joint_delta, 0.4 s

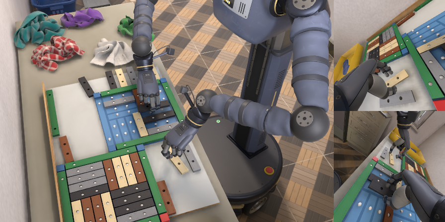R joints 27 41 -59 110 53 -50 -16, 408 -66 797, 2 5 -100, 37 93 5, 22, tips 15 27 124, 24 63 125, 6 64 125, -10 43 56, -22 42 51. L joints 54 47 -95 114 17 -66 85, 460 153 796, -3 0 -100, -100 5 3, 35, tips 15 -22 125, 24 -72 126, 7 -72 125, -10 -40 66, -21 -39 60. Torso joints 735. Base. Camera 909 758 1810, -38 -56 -74, -83 56 0

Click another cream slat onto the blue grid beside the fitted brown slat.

R514493475480535516445485t502516495i498490497m500494498r499500500l500500500 L492505502480489517504501t500499500i500499499m500499500r500500500l500500500 T501 B500500500
